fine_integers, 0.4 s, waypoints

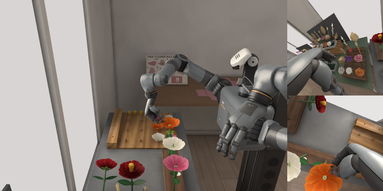R 470 -6 263, -68 32 -66, 62 -23 -75, 0, tips 17 39 124, 24 53 125, 6 53 125, -13 41 60. L 300 479 472, 0 0 -100, -82 -58 -1, 96, tips 17 13 122, 29 -106 123, 6 -107 125, -18 -107 121. Base. Camera 594 1067 910, -3 -91 -42, -100 4 -1
47044,-560,26300,-19474,-13192,5513,0,1673,3863,12408,2399,5296,12526,560,5269,12495,-1334,4119,5966,29981,47862,47156,-27836,14439,-39,9600,1686,1264,12196,2906,-10597,12349,560,-10689,12460,-1799,-10703,12099,0,0,0

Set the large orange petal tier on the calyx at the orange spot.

46902,-48,25446,-19481,-13190,5453,0,1763,4466,12180,2405,4903,12391,560,4976,12367,-1318,4071,6032,29947,47825,47174,-27836,14442,-43,9600,1684,1264,12196,2906,-10597,12349,560,-10689,12459,-1799,-10703,12099,4,0,0
